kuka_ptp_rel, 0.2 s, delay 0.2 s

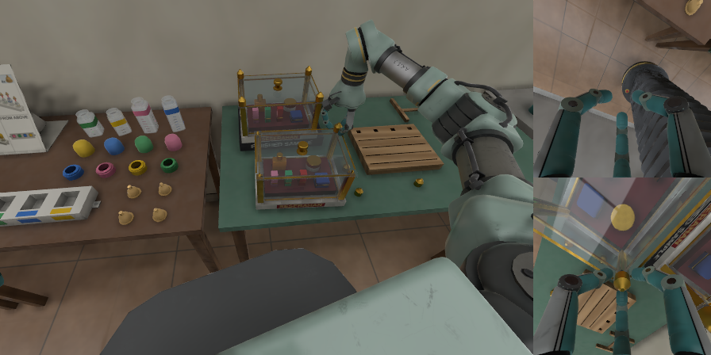R joints 71 52 -61 75 -149 126 164, 548 -428 173, -1 0 -100, 98 -17 0, 32, tips 0 -24 147, 21 12 146, -21 12 147. L joints 121 78 -107 138 -114 116 -27, 299 344 272, 0 0 -100, 67 -74 0, 34, tips 0 25 146, 21 -13 147, -22 -13 147. Torso joints 407. Base. Camera 93 -26 636, 58 -21 -79, -34 -94 0

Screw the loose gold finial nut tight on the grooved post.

R: PTP_REL {A1 0.68, A2 0.22, A3 -1.10, A4 0.01, A5 0.97, A6 -0.60, A7 -4.79}
R: GRIP(33.3)
